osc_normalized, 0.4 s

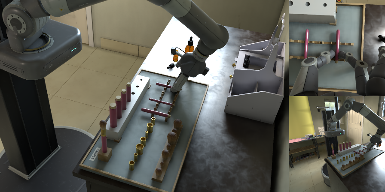R 505 303 39, -41 -11 -91, -18 98 -3, 10, tips 0 -19 175, 30 122 158, 0 15 176, -30 124 158. Base. Camera 893 -697 865, -36 68 -64, 87 49 3

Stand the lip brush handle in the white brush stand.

[0.000, -0.001, -0.023, 0.000, 0.004, 0.000, 0.73, 0.000, -0.073, 0.026, 0.000, 0.033, -0.024, 0.000, 0.106, 0.046, 0.000, 0.023, -0.022, 0.000, 0.000, 0.000]
